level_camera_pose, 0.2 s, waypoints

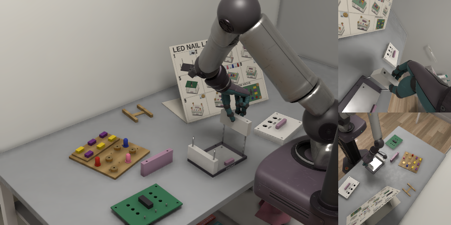R 248 746 1310, 19 96 -18, 75 -2 66, 15, tips 15 33 124, 24 63 125, 6 63 125, -10 43 56, -22 42 51. Base. Camera 891, 2 49 87, 100 -3 0
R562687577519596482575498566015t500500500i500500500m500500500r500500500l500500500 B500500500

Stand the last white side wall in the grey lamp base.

R562690577519596482575498566000t502520493i498490496m499490496r500499500
